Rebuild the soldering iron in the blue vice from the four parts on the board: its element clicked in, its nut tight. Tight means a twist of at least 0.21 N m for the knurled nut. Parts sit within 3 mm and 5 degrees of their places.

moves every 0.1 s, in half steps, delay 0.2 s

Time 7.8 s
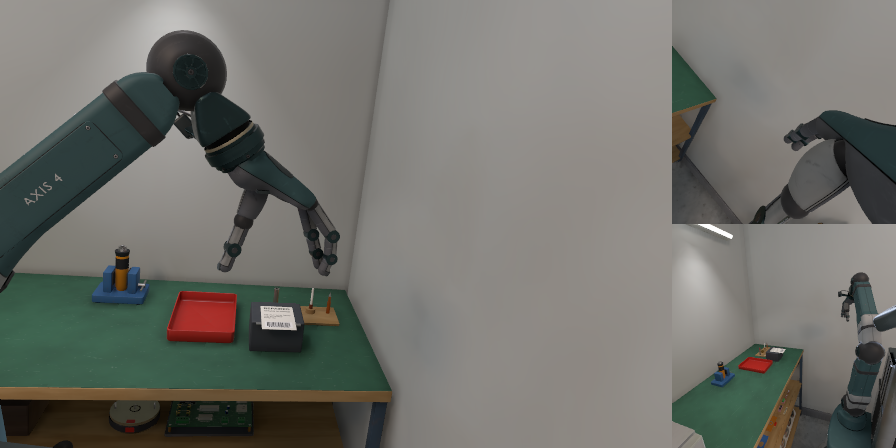C514 R486553396500600501594500534096t515488623i521606624m504606625e407569362

hold
R500498500
R500490500e500490500
R500478500e500478500
R500468500e498466500
R500460500e500460500
R500452500e506456503
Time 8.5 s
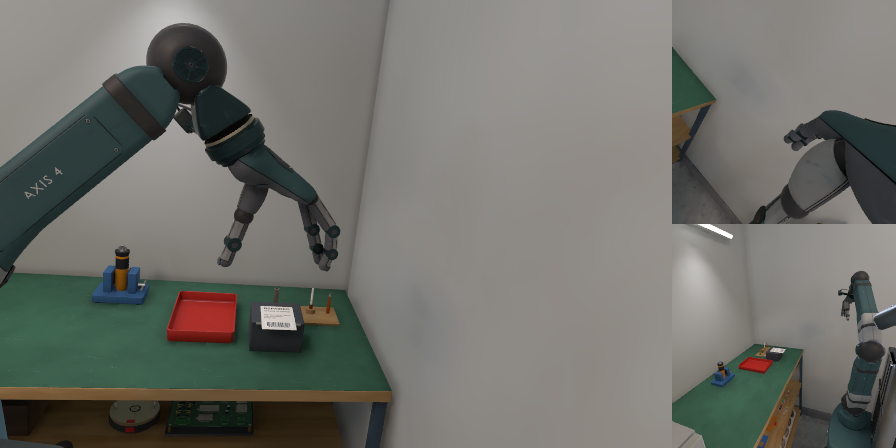C514 R486550396500600501594500534096t515488623i521606624m504606625e407567362

R500450500e510456504
R502454500e506458503
R500458500e500458500
R500458500e498458500
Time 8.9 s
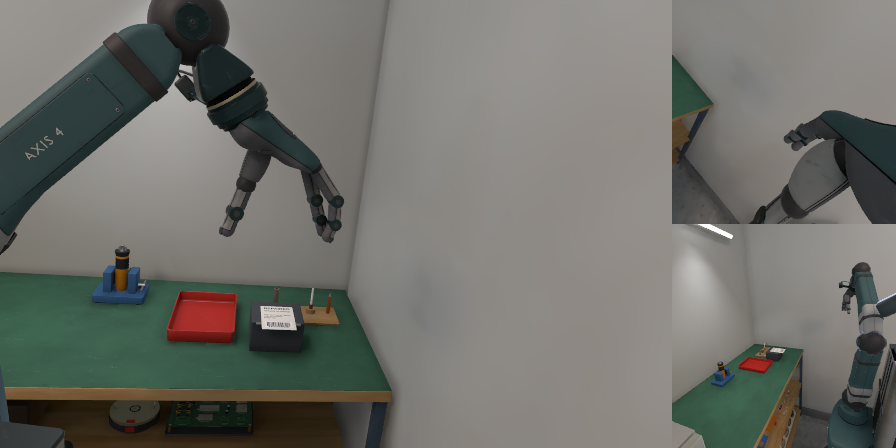C514 R486540395500600501594500534096t515488623i521606624m504606625e408558363

R500458500e500458500
R500456500e502458500
R500458500e500458500
R500458500e500458500
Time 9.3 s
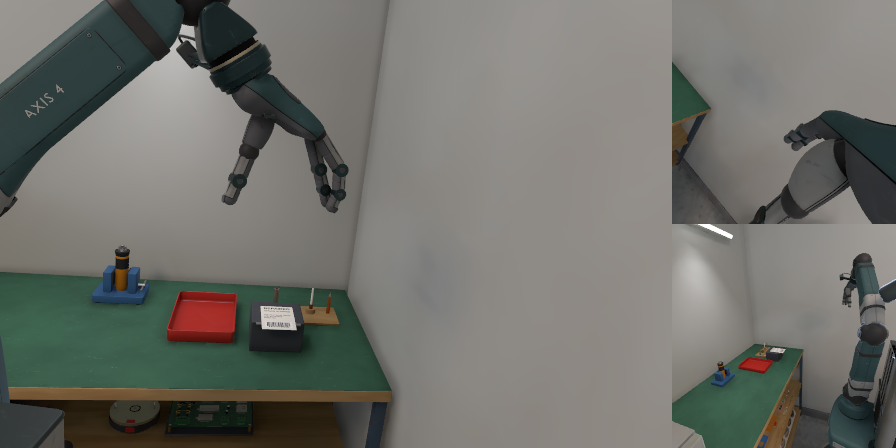C514 R486531395500600501594500534096t515488623i521606624m504606625e408549363

R500460500e498458500
R500458500e500458500
R500460500e498458500
R500460500e498458500
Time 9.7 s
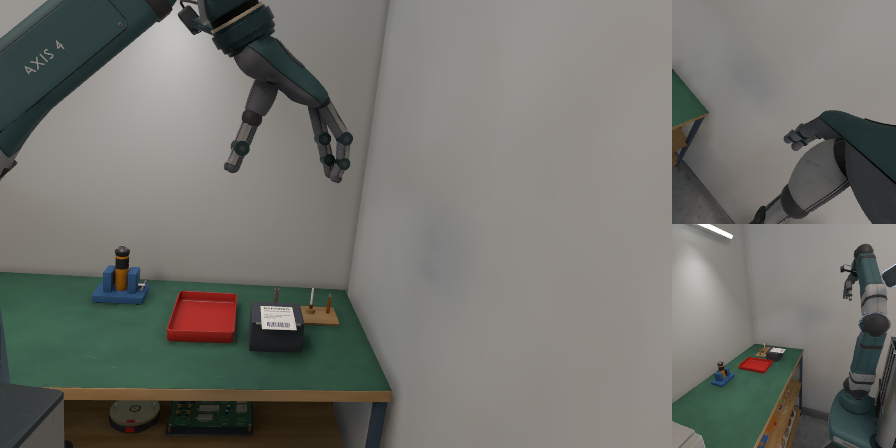C514 R486522395500600501594500534096t515488623i521606624m504606625e408540363

R500460500e498458500
R500456500e502458500
R500458500e500458500
R502458500e500458500
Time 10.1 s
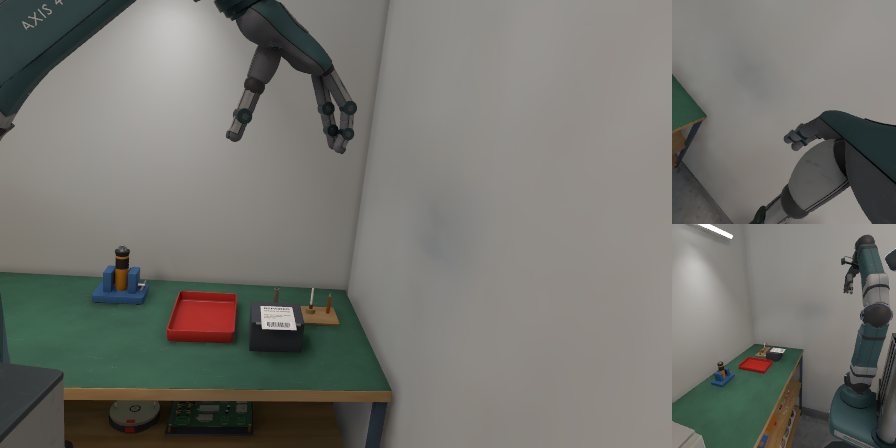C514 R486514395500600501594500534096t515488623i521606624m504606625e408532363

R500458500e500458500
R500458500e500458500
R500462500e496458499
R500470500e488460496
